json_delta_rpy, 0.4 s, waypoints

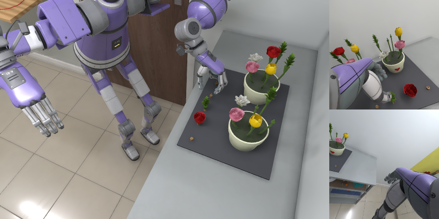R 390 -392 1196, 0 0 -100, 100 0 0, 96, tips 15 -12 123, 21 106 124, 4 106 125, -13 107 122. L 505 98 999, 12 -21 -97, -87 -50 0, 41, tips 15 -19 124, 23 -74 126, 6 -74 125, -10 -40 66. Base. Camera 863 -381 1666, -48 36 -80, 65 76 -5

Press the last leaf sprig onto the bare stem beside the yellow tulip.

{"right": {"position": {"x": 0.1, "y": -0.4, "z": 0.0}}, "left": {"position": {"x": -4.9, "y": 1.1, "z": -26.8}, "rotation": {"roll": -0.1, "pitch": 0.1, "yaw": 0.4}, "grip": 0.43, "thumb": {"thumb_x": -0.1, "thumb_y": 0.0, "thumb_z": 0.1}, "index": {"index_x": -0.1, "index_y": 0.2, "index_z": 0.0}, "middle": {"middle_x": 0.0, "middle_y": 0.1, "middle_z": 0.0}, "ring": {"ring_x": 0.0, "ring_y": -0.1, "ring_z": -0.3}}, "base": {"forward": -0.1, "left": 0.1, "turn_left": 0.0}}
